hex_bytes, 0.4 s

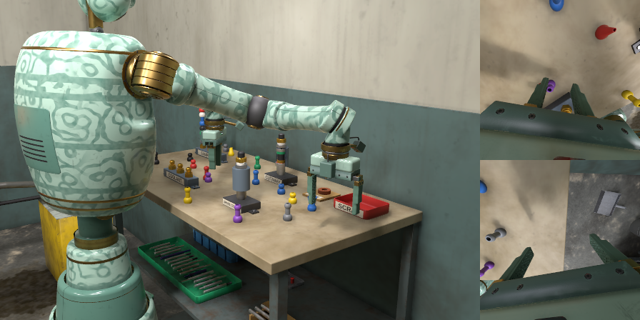R 226 404 1120, 0 100 0, 76 0 -65, 110. L -87 426 1585, 0 100 -2, -29 -2 -96, 44. Base. Camera 1347, 0 25 97, 100 1 0

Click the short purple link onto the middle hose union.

80080080080080080000074A7A27D68167E9B9D999800800800
